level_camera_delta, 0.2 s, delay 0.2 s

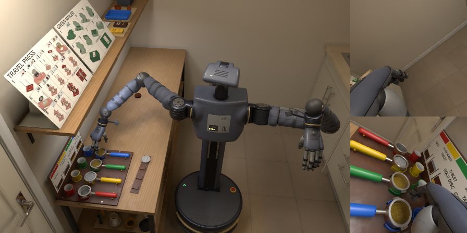R -483 1351 1257, 0 100 0, -52 0 -86, 77, tips 15 3 124, 24 94 125, 6 95 125, -10 40 66, -21 39 59. L 543 956 815, 0 100 0, 12 0 99, 96, tips 15 12 123, 21 -106 124, 4 -106 125, -13 -107 122, -28 -104 102. Base. Camera 1440, -1 66 75, 100 1 0

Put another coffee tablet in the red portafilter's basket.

R518499548500544500487t500511500i500495500m500493500r500500500l500500499 L500500500 B500500500
